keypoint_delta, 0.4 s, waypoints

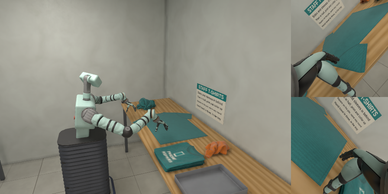R 131 827 1582, 0 100 0, 95 0 30, 81, tips 13 -10 103, 18 89 104, 3 90 105. L -176 833 2053, -1 100 -9, -98 -3 -19, 81, tips 13 10 103, 18 -89 104, 3 -89 105. Base. Camera 960, 0 31 95, 100 1 0

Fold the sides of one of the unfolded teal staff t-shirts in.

R500500500t500500500i500500500m500500500 L536496458501503526504498514t500500500 B500500500
